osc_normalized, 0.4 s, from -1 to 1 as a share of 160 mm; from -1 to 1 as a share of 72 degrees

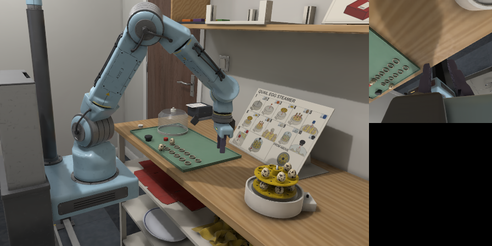R 425 -245 141, 0 0 -100, -44 -90 0, 32. Base. Camera -208 -975 514, 53 80 -30, 84 -54 4

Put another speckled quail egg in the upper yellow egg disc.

[-0.082, 0.556, -0.123, 0.004, -0.001, 0.059, 0.12, 0.000, 0.000, 0.000]
